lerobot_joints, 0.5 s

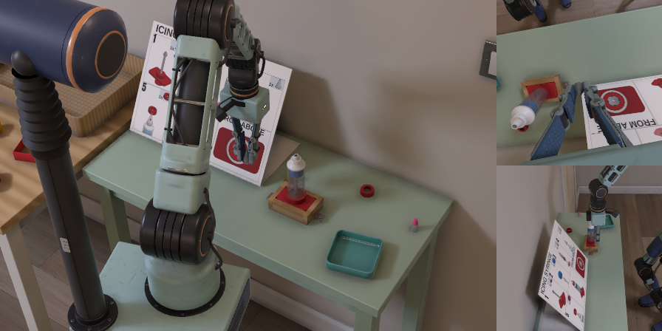R joints -1 31 3 108 -2 41 16, 502 29 927, 1 0 -100, 18 98 1, 17. Torso joints 381. Base. Camera -867 -442 2191, 70 24 -67, 29 -95 -3
{"j1.pos": -0.7, "j2.pos": 30.9, "j3.pos": 3.4, "j4.pos": 107.7, "j5.pos": -2.3, "j6.pos": 41.0, "j7.pos": 15.9, "grip.pos": 12, "t1.pos": 381.2, "forward.pos": 0.0, "left.pos": 0.0, "turn_left.pos": 0.0}

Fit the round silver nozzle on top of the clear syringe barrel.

{"j1.pos": 12.4, "j2.pos": 25.2, "j3.pos": 5.0, "j4.pos": 104.3, "j5.pos": -2.9, "j6.pos": 50.6, "j7.pos": -7.8, "grip.pos": 10, "t1.pos": 381.2, "forward.pos": -0.1, "left.pos": 0.0, "turn_left.pos": 0.0}
